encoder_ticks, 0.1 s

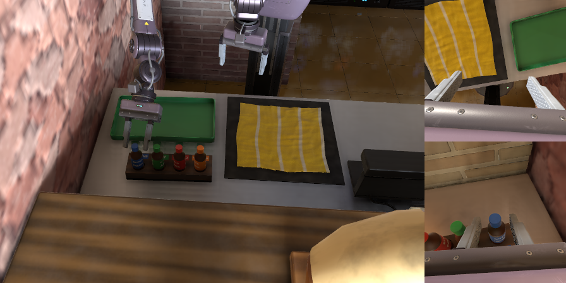R joints 100 34 -124 71 -17 -13 -59, 788 -211 120, 81 13 -57, 16 -99 0, 46. L joints 134 4 -123 83 -67 47 164, 511 10 254, 0 0 -100, -2 -100 0, 107. Torso joints 771. Base. Camera 1443 202 991, -64 -19 -75, -31 95 3
3181,2433,632,2858,1849,1900,1378,46,3577,2094,650,2988,1282,2586,3912,107,771,0,0,2048

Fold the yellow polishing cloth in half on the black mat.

3211,2481,630,2945,1834,1866,1383,46,3560,2145,658,3037,1276,2539,3845,72,770,0,0,2048
